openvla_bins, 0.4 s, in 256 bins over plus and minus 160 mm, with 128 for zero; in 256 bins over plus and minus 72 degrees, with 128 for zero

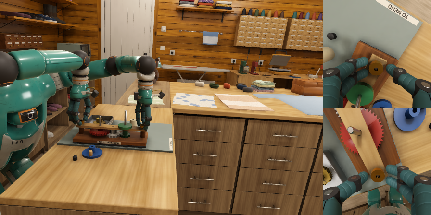R -321 48 931, -7 96 28, -36 24 -90, 30, tips 0 -24 145, 12 23 147, -12 23 146. L -72 67 929, -6 96 28, 39 28 -87, 31, tips 0 24 146, 12 -23 147, -12 -23 147. Base. Camera 1298, 6 -96 -28

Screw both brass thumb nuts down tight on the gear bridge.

127 128 128 134 43 103 60 128 128 128 128 128 128 128 128 128 129 128 129 134 43 103 62 128 128 128 128 128 128 128 128 128 128 128 128
